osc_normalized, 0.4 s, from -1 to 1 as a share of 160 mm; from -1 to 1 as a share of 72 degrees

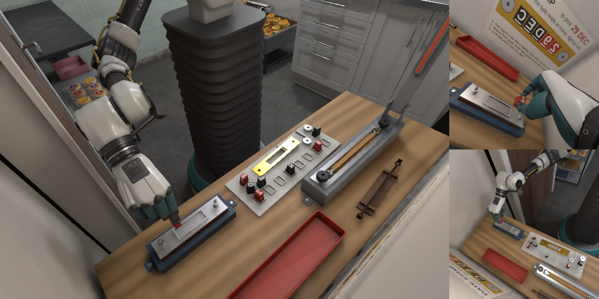R 549 -552 116, 28 0 -96, 96 0 28, 3, tips 15 34 124, 16 60 125, 6 45 63, -11 42 56, -22 42 51. Base. Camera 820 -591 551, -56 38 -73, 63 78 -8

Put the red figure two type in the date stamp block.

[-0.024, 0.013, -0.082, 0.004, -0.045, -0.007, 1.00, 0.000, 0.000, 0.000, 0.000, 0.000, 0.000, 0.000, 0.000, 0.000, 0.000, 0.000, 0.000, 0.000, 0.000, 0.000, 0.000, 0.000, 0.000]
